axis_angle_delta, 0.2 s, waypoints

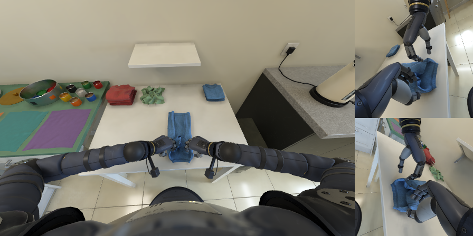R 341 -94 63, 9 11 -99, 65 74 14, 29, tips 15 25 125, 21 69 125, 4 69 125, -12 69 122, -27 71 110. L 353 22 62, 7 -12 -99, -56 82 -14, 29, tips 15 -25 124, 21 -69 125, 4 -69 125, -12 -69 122, -28 -71 109. Base. Camera 124 -5 651, 60 -4 -80, -7 -100 0

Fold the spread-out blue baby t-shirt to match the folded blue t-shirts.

right position: 0.0 0.0 -1.5; gripper: 2.9; thumb: 0.0 0.0 0.0; index: 0.0 0.0 0.0; middle: 0.0 0.0 0.0; ring: 0.0 0.0 0.0; little: 0.0 0.0 0.0
left position: 0.1 -0.1 -1.5; rotation: 0.20 0.80 -0.57 0.1; thumb: 0.0 0.0 0.0; index: 0.0 0.0 0.0; middle: 0.0 0.0 0.0; ring: 0.0 0.0 0.0; little: 0.0 0.0 0.0
base: 0.0 0.0 0.0
